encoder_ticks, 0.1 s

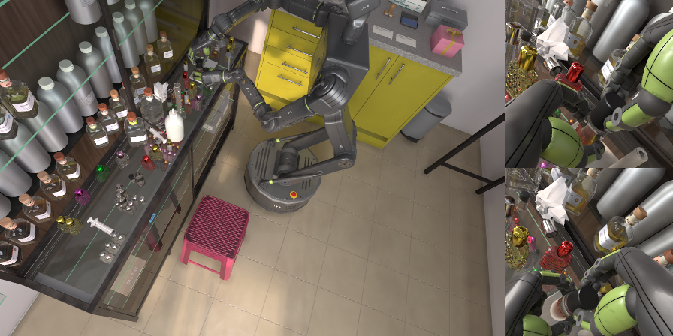R joints 85 24 -97 77 63 -49 45, 618 -54 101, 0 4 -100, 94 35 1, 24, tips 15 27 124, 23 66 125, 6 66 125, -10 43 56, -22 42 51. L joints 30 -1 -50 75 -39 -54 142, 618 -52 47, 70 -58 -42, -64 -77 1, 27, tips 14 -25 124, 23 -66 126, 6 -69 125, -10 -43 56, -22 -42 50. Torso joints 438. Base. Camera 314 1059 1142, -5 -50 -86, -97 -18 16
3011,2325,947,2930,2760,1489,2556,24,15,27,124,23,66,125,6,66,125,-10,43,56,-22,42,51,2386,2038,1480,2905,1610,1435,3659,27,14,-25,124,23,-66,126,6,-69,125,-10,-43,56,-22,-42,50,438,0,0,2048

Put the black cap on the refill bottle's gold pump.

3010,2325,947,2929,2760,1490,2556,10,15,36,122,23,62,124,6,61,124,-10,42,56,-21,41,51,2387,2038,1480,2903,1610,1435,3659,13,17,-54,114,21,-51,121,5,-53,119,-10,-42,56,-22,-42,50,438,0,0,2048
